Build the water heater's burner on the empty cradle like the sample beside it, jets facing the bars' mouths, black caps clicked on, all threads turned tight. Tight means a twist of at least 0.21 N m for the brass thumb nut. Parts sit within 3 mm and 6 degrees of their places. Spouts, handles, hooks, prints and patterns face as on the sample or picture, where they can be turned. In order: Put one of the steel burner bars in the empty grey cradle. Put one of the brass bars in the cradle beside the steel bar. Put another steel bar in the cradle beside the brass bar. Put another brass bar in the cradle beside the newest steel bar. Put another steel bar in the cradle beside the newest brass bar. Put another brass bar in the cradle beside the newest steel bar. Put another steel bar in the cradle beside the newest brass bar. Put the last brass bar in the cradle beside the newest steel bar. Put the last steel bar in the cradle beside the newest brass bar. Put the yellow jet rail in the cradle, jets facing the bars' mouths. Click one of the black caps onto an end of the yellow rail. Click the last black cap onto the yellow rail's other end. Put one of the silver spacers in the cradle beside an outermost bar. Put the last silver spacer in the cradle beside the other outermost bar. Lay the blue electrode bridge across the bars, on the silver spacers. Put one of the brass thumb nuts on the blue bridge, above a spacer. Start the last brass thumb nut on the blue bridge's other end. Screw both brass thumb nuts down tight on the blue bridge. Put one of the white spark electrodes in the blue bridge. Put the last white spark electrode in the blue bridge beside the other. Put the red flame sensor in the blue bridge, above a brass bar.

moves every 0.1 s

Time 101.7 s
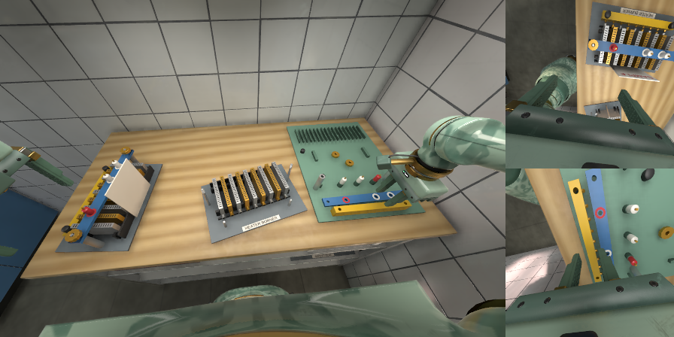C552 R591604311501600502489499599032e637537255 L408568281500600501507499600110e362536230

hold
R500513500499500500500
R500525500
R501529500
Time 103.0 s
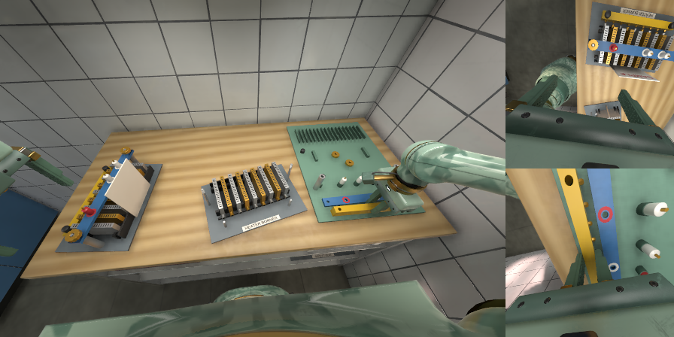C552 R591619311501600500489500599019e636541259 L408568281500600501507499600110e362536230

R500492500
R498482500
R487472500
R473468501
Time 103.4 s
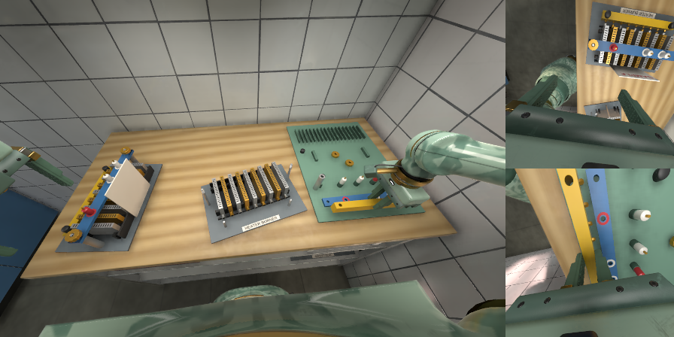C552 R588610311501600501489500599019e636540259 L408568281499600501507499600110e362536230

R456475502500498500500
R443485502500496501500
R437491501500494501500
R435492500500494500500e468512557
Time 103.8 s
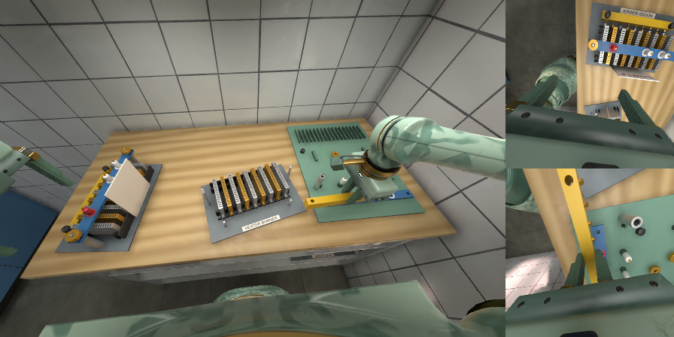C552 R563604311501600501483500599019e629545276 L408568281499600501507499600110e362536230

R435492498500494500500
R435491498500494501500
R435492496500494501500
R436492494500494501500
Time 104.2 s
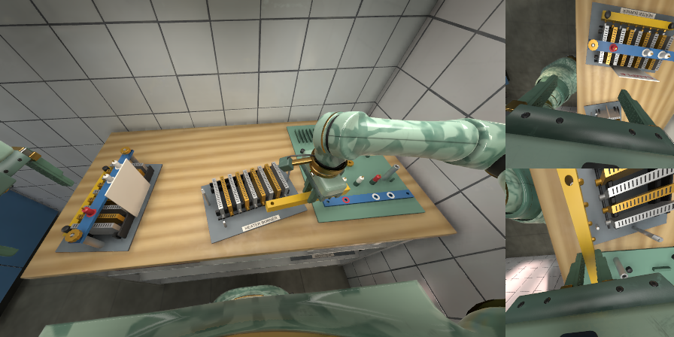C552 R534601310501600501474499597019e609548300 L408568281499600501507499600110e362536230

R436492493500494501500
R437493492500494501500
R445504493500496501500
R456515494500498501500
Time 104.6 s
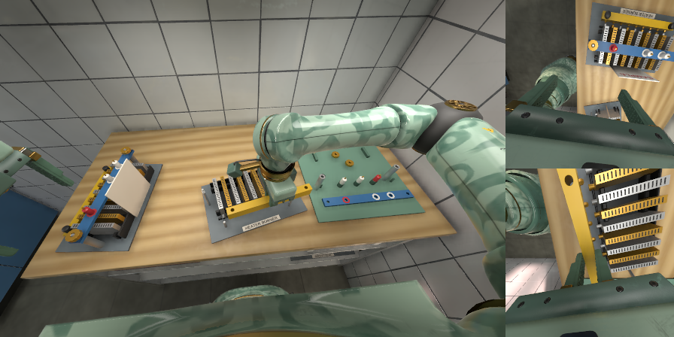C552 R511600307501600501468499595019e583547314 L408568281499600501507499600110e362536230

R474519496500499501500e474520503
R488518497
R496511499
R500503500
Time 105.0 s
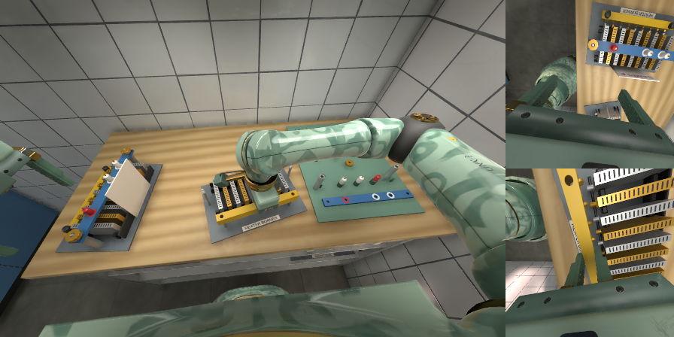C552 R503608306500600501467499594019e575554314 L408568281499600501507499600110e362536230

hold
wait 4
R501499500
hold
hold
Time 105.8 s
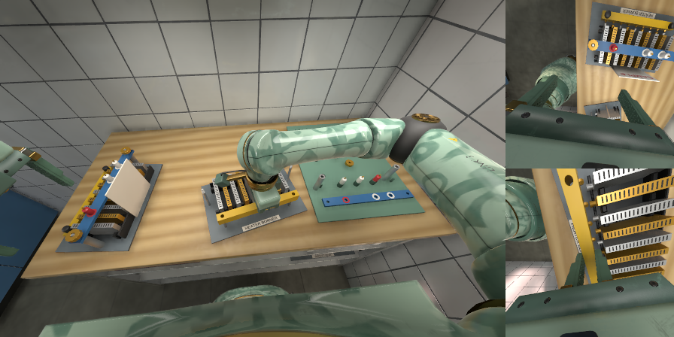C552 R504608306500600501467499594019e576554314 L408568281500600501507499600110e362536230

hold
R500502499
R500504498500499500500
R500506498
R500507499
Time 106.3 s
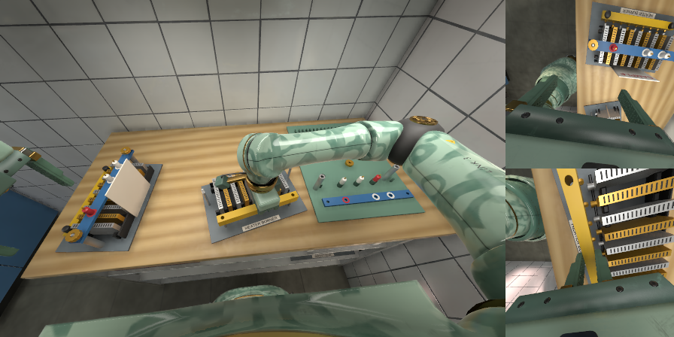C552 R504610305500600501466499594019e576555314 L408568281500600501507499600110e362536230

R500510500
R500513500
R500514499
R500514499
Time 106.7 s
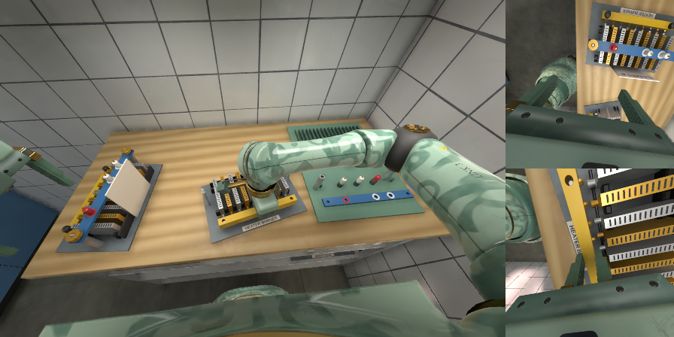C552 R504615305500600501466499594019e576559313 L408568281500600501507499600110e362536230

R501511500
R501507500
R500503499
hold
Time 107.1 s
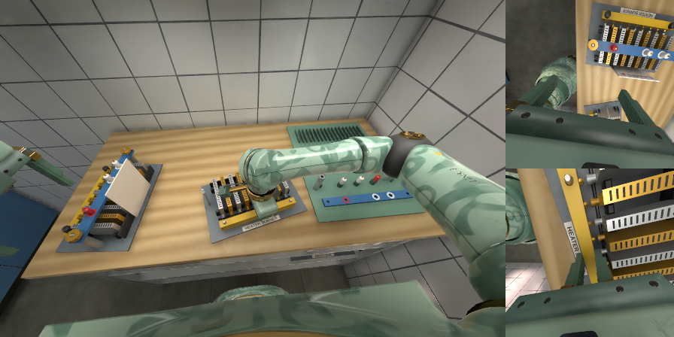C552 R504619306500600501466499594019e576562312 L408568281500600501507499600110e362536230

hold
hold
R500500500500500500510
R500500500500500500506
hold
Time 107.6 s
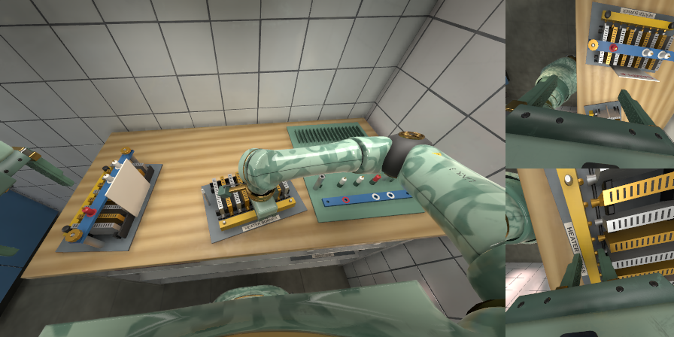C552 R504619306500600501466499594029e576562312 L408568281500600501507499600110e362536230

hold
R501495499
R501486499
R501473501
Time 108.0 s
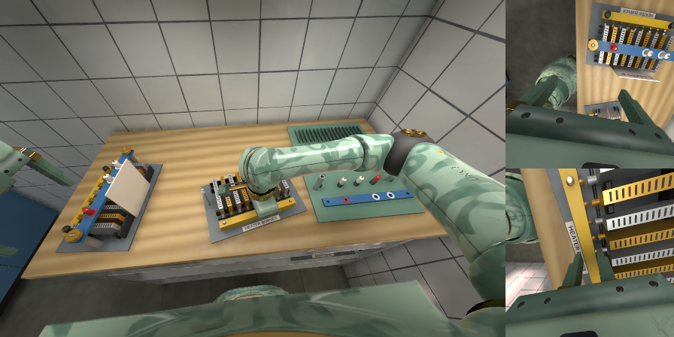C552 R504617305500600501466499594025e576560312 L408568281500600501507499600110e362536230

R502459505
R510457514500499499504e509471505
R520466529500496499500e521480499
R529478543499493500500
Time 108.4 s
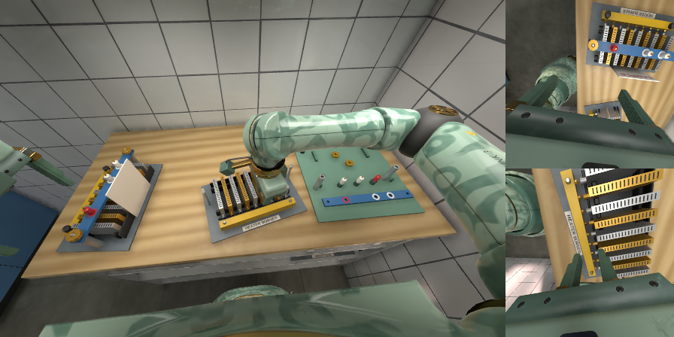C552 R507602310501600501464499593029e580549314 L408569281500600501507499600110e362536230

R535488551500489500500
R538493554500486500500
R538495556500485500500
R538500555501486500500
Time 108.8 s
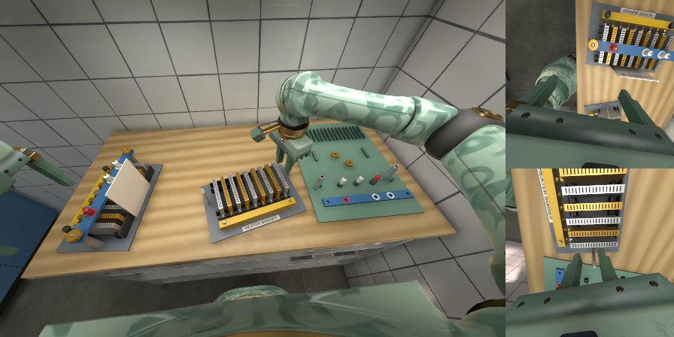C552 R524596336500600500446500584029e591549310 L408568281500600501507499600110e362536230

R537507554501486500500
R536517552501486500500
R534528549501487500500
R532534546501489499500
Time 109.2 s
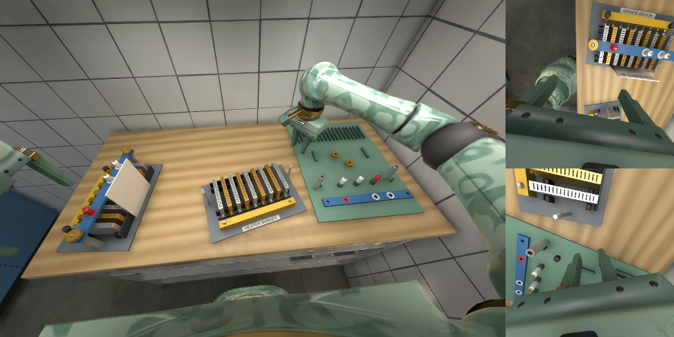C552 R539603358500600499430500572029e592555309 L408568281500600501507499600110e362536230

R529534542502491499500
R522530533502493500500
R514524520
R507516510
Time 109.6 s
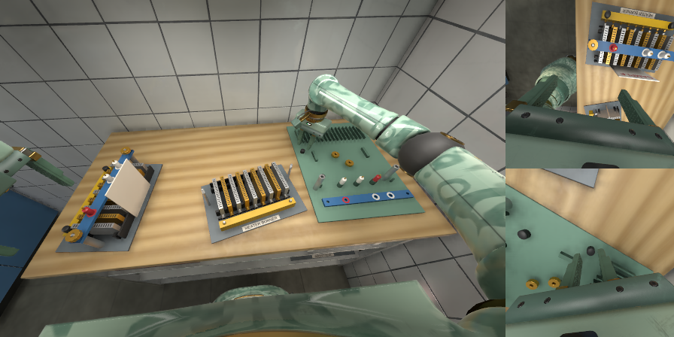C552 R549615372500600499424500564029e585561309 L408568281500600501507499600110e362536230

hold
hold
hold
hold
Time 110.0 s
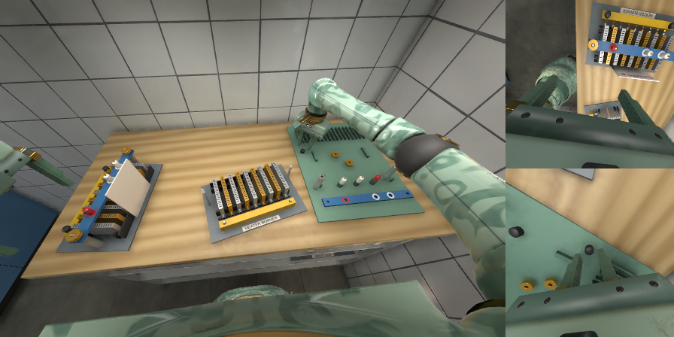C552 R550617373500600500424500565029e585561309 L408568281500600501507499600110e362536230

hold
hold
hold
R499500500
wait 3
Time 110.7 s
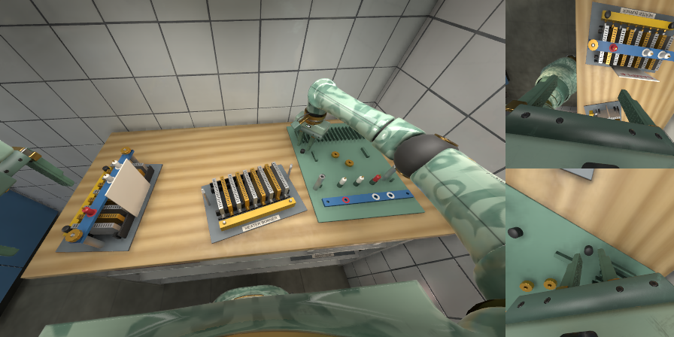C552 R549617373500600501424500565029e584561309 L408568281500600501507499600110e362536230

R501505498500500499500
R502511498
R501513499
R500511499
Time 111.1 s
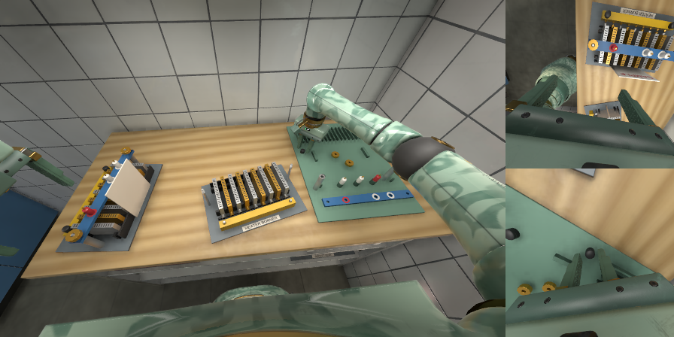C552 R550621373501600500424500565029e584563309 L408568281500600501507499600110e362536230

R500506499
R500503500500500500470
hold
hold
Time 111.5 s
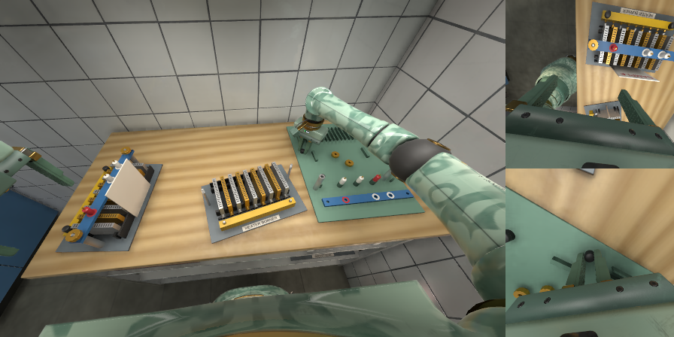C552 R550623373501600500424501565017e583564309 L408568281500600501507499600110e362536230

hold
R500498499
R499491498
R497482496
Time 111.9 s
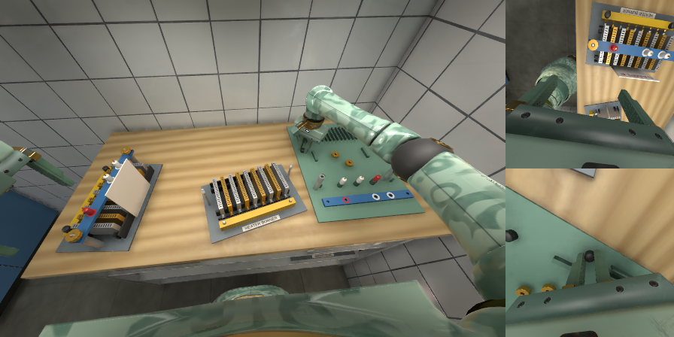C552 R549621372501600501424500565017e584563309 L408568281500600501507499600110e362536230

R487473485
R474469473500499500500
R465471462499497500500
R459475456499496500500
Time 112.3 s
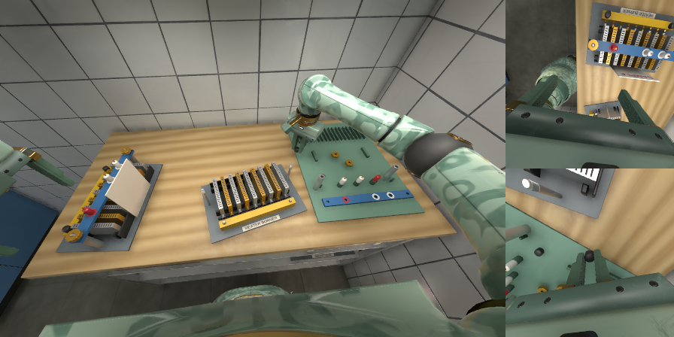C552 R540610362501600502422500563017e588560309 L408568281500600501507499600110e362536230

R456479453499495501500
R454483451499494501500
R453487450499494500500
R453492450499494500500
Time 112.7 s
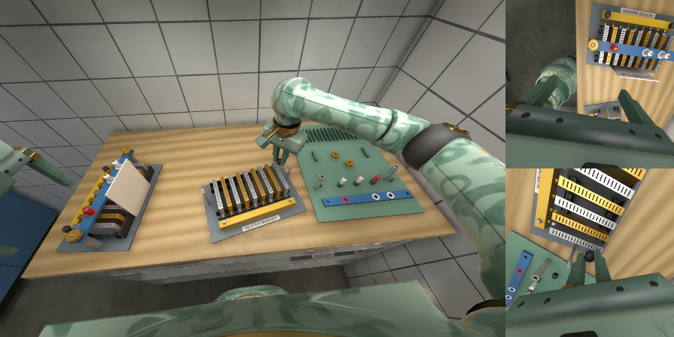C552 R518602339501600502417500556017e586556311 L408568281500600501507499600110e362536230

R453495450499494500500
R453495450499494501500e467498510
R453495449499494501500e462498509
R453495450499494500500e457496508
